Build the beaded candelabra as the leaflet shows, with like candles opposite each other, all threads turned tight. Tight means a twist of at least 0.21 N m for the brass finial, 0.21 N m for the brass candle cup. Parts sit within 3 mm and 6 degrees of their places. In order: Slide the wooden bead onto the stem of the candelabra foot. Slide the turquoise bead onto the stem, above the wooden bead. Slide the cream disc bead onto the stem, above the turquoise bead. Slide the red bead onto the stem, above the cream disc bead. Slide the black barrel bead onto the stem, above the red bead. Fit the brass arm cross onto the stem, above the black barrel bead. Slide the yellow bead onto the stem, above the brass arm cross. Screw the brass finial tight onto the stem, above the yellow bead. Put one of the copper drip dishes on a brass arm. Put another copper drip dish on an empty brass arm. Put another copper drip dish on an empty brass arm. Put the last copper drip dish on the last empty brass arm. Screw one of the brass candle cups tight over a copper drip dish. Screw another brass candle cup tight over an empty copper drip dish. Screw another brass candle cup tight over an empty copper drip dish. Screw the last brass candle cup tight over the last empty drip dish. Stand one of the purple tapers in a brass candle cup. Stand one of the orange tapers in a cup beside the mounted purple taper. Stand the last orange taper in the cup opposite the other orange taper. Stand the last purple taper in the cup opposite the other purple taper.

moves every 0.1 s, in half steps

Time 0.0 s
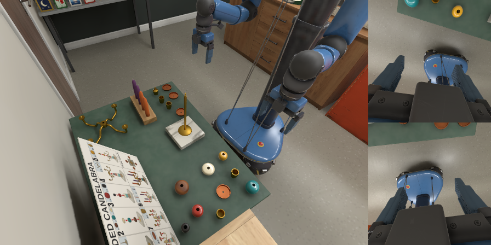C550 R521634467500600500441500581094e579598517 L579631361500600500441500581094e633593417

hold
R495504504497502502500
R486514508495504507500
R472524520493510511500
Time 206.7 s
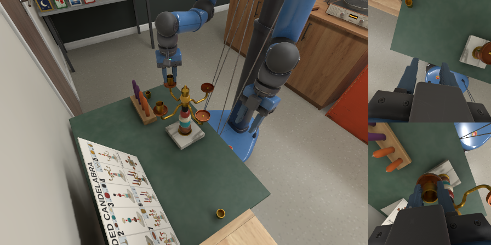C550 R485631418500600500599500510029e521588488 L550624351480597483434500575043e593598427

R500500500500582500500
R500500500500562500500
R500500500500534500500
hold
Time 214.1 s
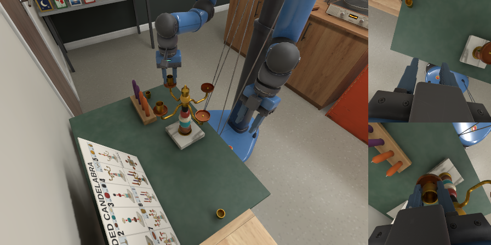C550 R485632418500600500600500501029e521588488 L550624351480597483434500575043e593598427

R500500500500562500500
R500500500500532500500
R500500500500510500500
hold
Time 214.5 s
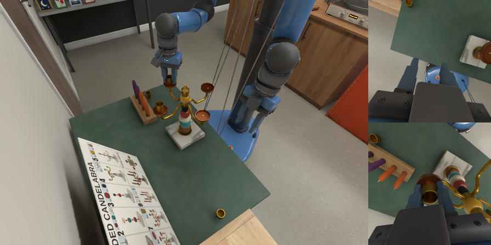C550 R485632418500600500596500472029e521588488 L550624351480597483434500575043e593598427

hold
R500500500500480500510
R500500500500458500509
R500500500500430500500
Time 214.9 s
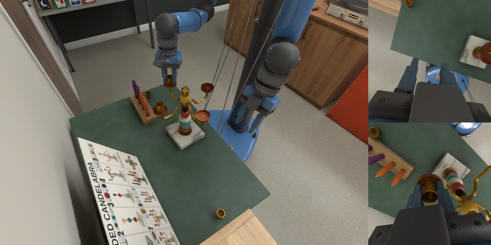C550 R485632418500600500599500487032e521588488 L550624351480597483434500575043e593598427

R500498500500408500500
R500498500500400500500
R500498500500398500500
R500498500500396500500
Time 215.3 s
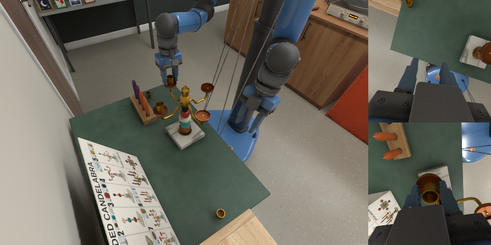C550 R485632418500600500582500557038e521588488 L550624351480597483434500575043e593598427

R501498502500396500500
R501500502500396500500
R500500500500396500500
R500500500500398500500
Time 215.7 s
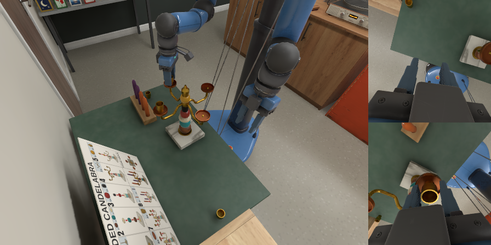C550 R485632418500600500518500598038e521588488 L550624351480597483434500575043e593598427

R500498500500398500500
R500500500500396500500
R500500500500396500500
R500500500500398500500
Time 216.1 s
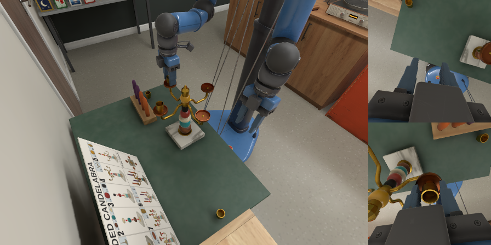C550 R485632418500600500443500582038e521588488 L550624351480597483434500575043e593598427

R500498500500398500500
R500498500500396500500
R501500502500396500500
R500500503500398500500
